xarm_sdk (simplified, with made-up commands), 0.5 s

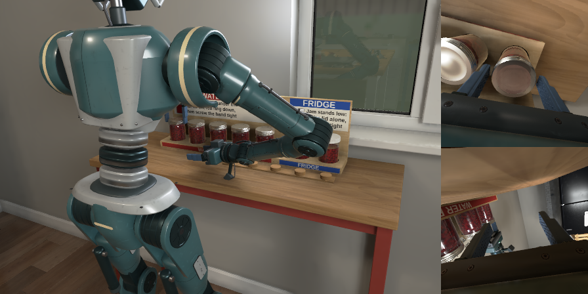R 342 2 58, 15 97 -18, -99 15 0, 82. L 521 217 109, 1 -1 -100, -1 100 -1, 81. Base. Camera -659 -641 531, 82 45 -36, 47 -88 -5
right.set_servo_cartesian([342.2, 2.4, 58.3, -179.9, 79.9, -98.4])
right.set_gripper_position(630)
left.set_servo_cartesian([520.9, 217.2, 109.0, -179.3, 0.3, -179.5])
left.set_gripper_position(628)
base.move(0.0, 0.0, 0.0)

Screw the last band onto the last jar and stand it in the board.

right.set_servo_cartesian([295.4, -17.3, 108.0, -179.8, 79.9, -98.4])
left.set_servo_cartesian([499.4, 226.1, 165.8, -179.3, 0.3, -179.4])
